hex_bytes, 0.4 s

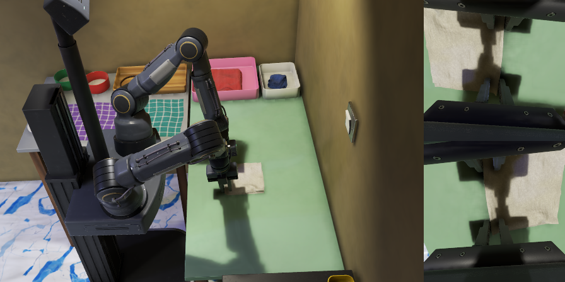R -25 1354 1185, 12 99 6, 99 -12 -2, 17. L -23 1354 1296, 12 99 -4, -99 12 2, 18. Base. Camera 1368, -4 68 73, 100 6 0

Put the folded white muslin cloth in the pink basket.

80282E80B7737FA7FAECE8077CD8008757F3802EB9800800800
